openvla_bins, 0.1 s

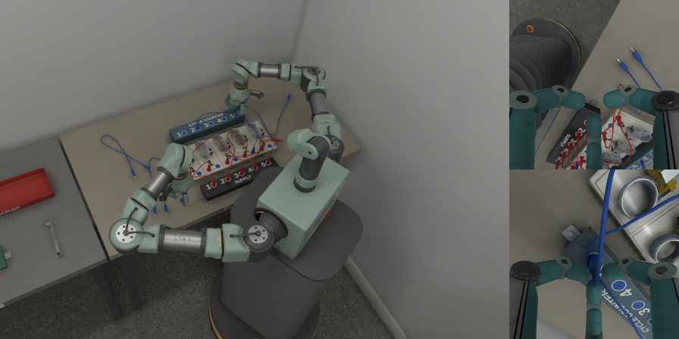R -76 -264 1969, -12 57 81, -64 58 -50, 14, tips 0 -15 131, 14 10 133, -10 6 130. L -261 96 1558, -12 56 82, -99 -7 -10, 24, tips 0 20 133, 17 -10 132, -17 -10 133. Base. Camera 1540, 11 -57 -81

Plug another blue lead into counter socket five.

128 128 128 128 128 128 20 128 130 128 125 125 127 130 127 128 128 128 128 128 128 128 43 128 128 128 128 128 128 128 128 128 128 128 128
